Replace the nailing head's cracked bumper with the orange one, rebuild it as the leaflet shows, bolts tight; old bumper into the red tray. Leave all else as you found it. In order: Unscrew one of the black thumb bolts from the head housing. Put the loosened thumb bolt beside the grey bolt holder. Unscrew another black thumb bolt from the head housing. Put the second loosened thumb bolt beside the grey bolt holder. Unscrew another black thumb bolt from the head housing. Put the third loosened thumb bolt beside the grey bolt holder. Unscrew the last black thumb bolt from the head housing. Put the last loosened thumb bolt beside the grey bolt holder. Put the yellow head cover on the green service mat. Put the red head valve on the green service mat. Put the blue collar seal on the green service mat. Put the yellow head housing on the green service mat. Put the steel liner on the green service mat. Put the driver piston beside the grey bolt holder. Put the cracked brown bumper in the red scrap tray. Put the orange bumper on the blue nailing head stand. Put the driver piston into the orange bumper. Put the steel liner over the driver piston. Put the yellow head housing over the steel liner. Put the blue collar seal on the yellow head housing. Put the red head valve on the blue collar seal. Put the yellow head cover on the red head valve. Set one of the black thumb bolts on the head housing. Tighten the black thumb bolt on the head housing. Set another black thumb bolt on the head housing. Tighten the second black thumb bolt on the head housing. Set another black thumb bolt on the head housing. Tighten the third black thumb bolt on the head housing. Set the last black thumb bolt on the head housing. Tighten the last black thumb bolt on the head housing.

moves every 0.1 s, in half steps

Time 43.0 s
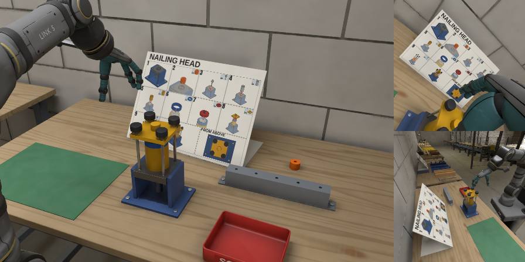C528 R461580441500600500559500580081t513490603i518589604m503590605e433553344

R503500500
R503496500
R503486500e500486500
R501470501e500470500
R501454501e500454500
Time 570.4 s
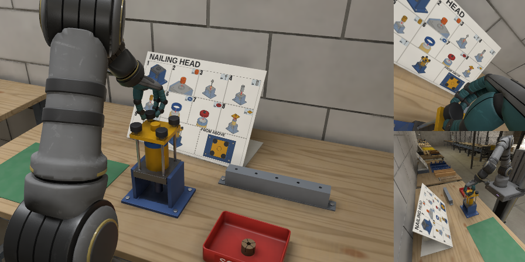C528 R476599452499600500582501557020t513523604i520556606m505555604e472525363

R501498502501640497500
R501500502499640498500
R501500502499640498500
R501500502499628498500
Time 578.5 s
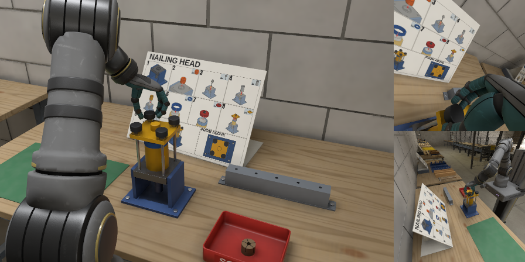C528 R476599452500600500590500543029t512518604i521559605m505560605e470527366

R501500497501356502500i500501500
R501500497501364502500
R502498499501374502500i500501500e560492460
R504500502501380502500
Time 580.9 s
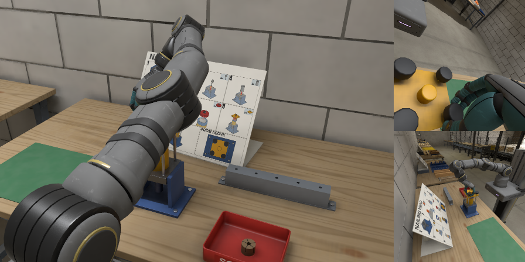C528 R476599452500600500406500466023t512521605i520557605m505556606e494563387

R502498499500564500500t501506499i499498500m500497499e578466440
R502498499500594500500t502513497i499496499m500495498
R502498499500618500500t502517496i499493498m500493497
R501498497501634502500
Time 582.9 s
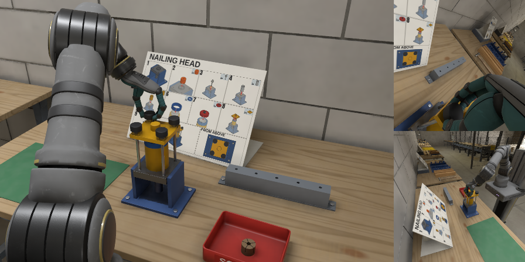C528 R476599452499600500596501471020t513522604i520556605m506555605e466537379

R501500502499612498500
R500500500499580498500
R502500499499546498500
hold
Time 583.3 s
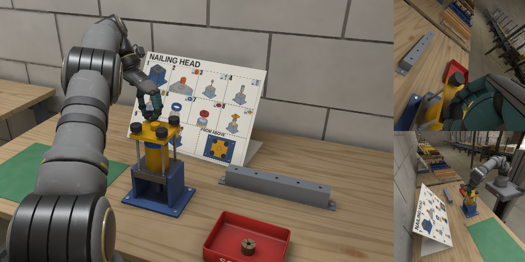C528 R476599452500600500574500432020t513523604i520556605m506555605e464553390

hold
R503498501
hold
hold
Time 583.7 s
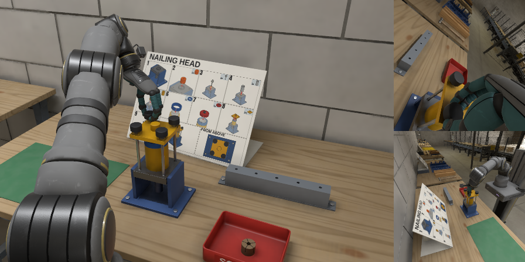C528 R476599452500600500573500432020t513523604i520556605m506555605e464554390

hold
R503498501500486500500t502508498i499496499m500496499
R503498501500468500500t499500500i500499500m500499500
R503498501501428502500t500499500i500501500m500501500e512416452
R504498502501392502500t500499500i500502500m500502500
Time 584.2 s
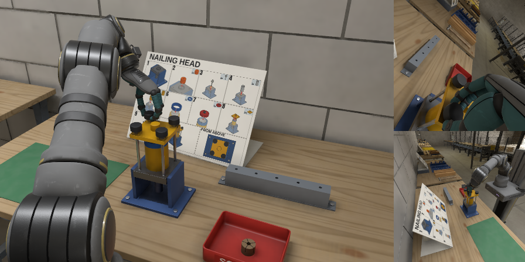C528 R476599452500600500583500445023t513521604i520557606m505556605e464548387

R503498501501366502500t501498500i500502500m500502500
R501498497500356500500t500498500i500503500m500502500
R501498497500354500500t500497500i500503500m500503500
R501498497500354500500
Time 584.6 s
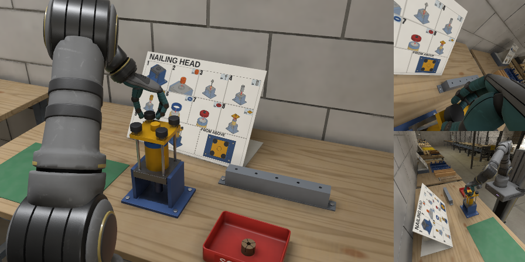C528 R476599452500600500597500524028t513519604i520560606m506559605e468529370

R501498497500354500500t500499500i500502500
R501498497501356502500i500501500
R501498497501366502500t499500500
R503498501501376502500e558492464
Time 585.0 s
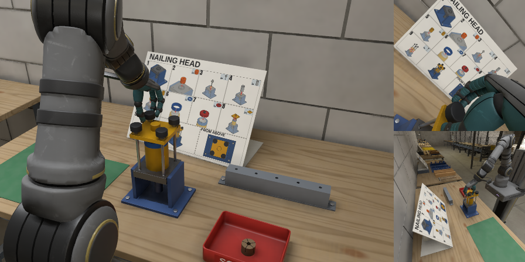C528 R475600452500600498545501589031t513518604i520562606m506561606e473521356

R504500502501384502500
R505500504502384503500
R503496505502380503500
R503490505503372505500e660592522
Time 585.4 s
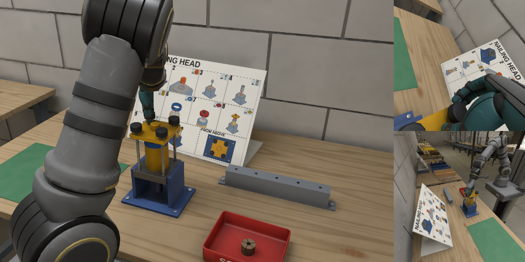C528 R475600452502600498477502597031t513517604i520562606m506561606e490525355

R505488504503362505500
R507492503501356506500
R507496503500354504500
R503500501498354504500
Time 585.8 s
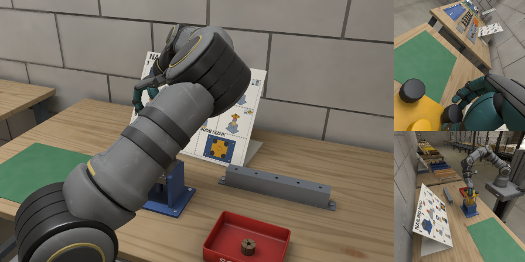C528 R476599452501600501412501548031t513517604i520562606m506561606e510545365

R503502501497358502500
R503504498497374502500
R502504496498396501500
R500502496498434501500
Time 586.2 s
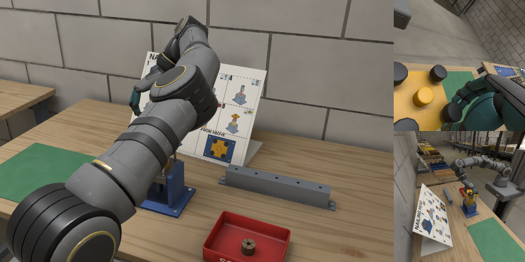C528 R476599453500600501404500474031t513517604i520562606m506561606e498560384

R500502496497468499500
hold
hold
hold
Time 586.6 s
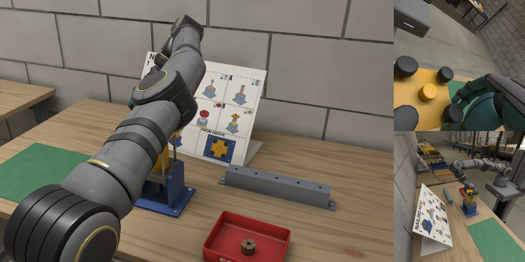C528 R476599452500600500408500460031t513517604i520562606m506561606e492563388

Rt500503500i500496500m500497500
R502498499500504500500t500505500i500494500m500494500
R502498499500508500500t500505500i500493500
R502498499500516500500t500504500i500493500m500494500
